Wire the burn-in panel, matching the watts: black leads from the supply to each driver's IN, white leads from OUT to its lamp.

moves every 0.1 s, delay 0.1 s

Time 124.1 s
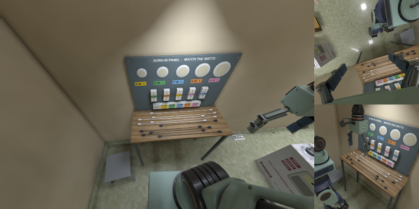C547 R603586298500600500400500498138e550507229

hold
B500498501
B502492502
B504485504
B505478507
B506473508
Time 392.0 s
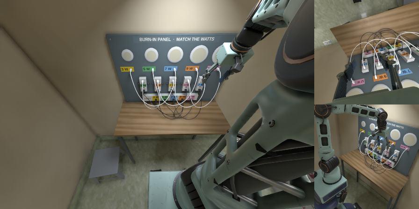C547 R572576365499594534400500498080e533501264

hold
hold
hold
hold
hold
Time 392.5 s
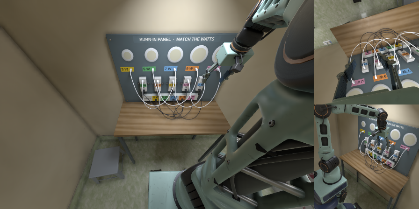C547 R572576365499594534400500498080e533501264

done
